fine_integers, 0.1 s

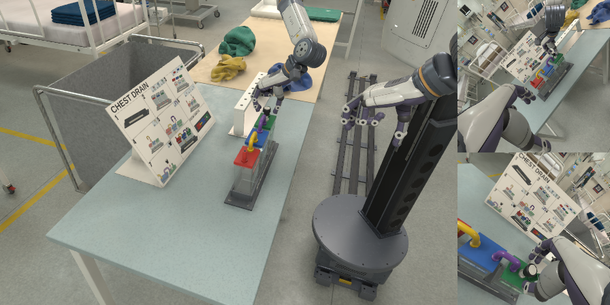R 534 -68 194, 0 0 -100, 80 -60 0, 41, tips 15 19 124, 24 75 125, 6 75 125, -10 41 64, -21 38 58. L 472 326 358, 0 0 -100, -56 83 0, 81, tips 15 2 125, 24 -95 125, 6 -95 126, -10 -40 66, -21 -38 59. Camera 902 741 724, -22 -74 -63, -96 28 0
53393,-6805,19400,28083,14052,52,4107,1501,1861,12433,2413,7451,12533,596,7486,12542,-986,4058,6409,-2111,3811,5799,47174,32609,35841,-9201,30014,-1,8135,1539,165,12489,2366,-9461,12547,615,-9480,12550,-975,-3985,6619,-2133,-3849,5925

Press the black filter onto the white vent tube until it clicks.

53395,-6807,19551,28083,14051,52,4041,1503,1906,12434,2410,7464,12530,591,7542,12539,-997,4029,6526,-2094,3860,5837,47177,32608,35842,-9201,30014,-2,8115,1544,162,12492,2362,-9476,12545,613,-9443,12550,-979,-3978,6621,-2068,-3865,5889
